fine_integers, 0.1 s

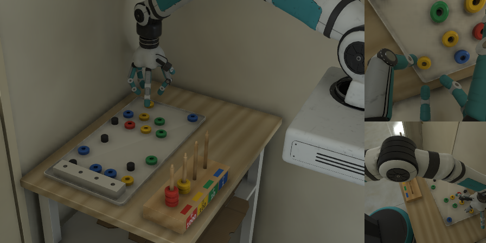R 719 -214 73, -1 0 -100, 99 16 -1, 54, tips 0 -35 146, 113 -37 129, 21 28 147, -20 28 146, -113 -36 129. Base. Camera -53 1099 915, 38 -76 -53, -89 -46 3
71941,-21424,7287,-20322,-23859,45,5367,0,-3466,14630,11258,-3653,12925,2068,2844,14673,-2029,2812,14636,-11262,-3644,12922,0,0,0

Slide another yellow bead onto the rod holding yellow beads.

72610,-22007,5544,-20304,-23986,-22,5366,0,-3443,14617,11225,-3609,12958,2078,2851,14668,-1982,2796,14635,-11338,-3701,12852,-10,17,-1
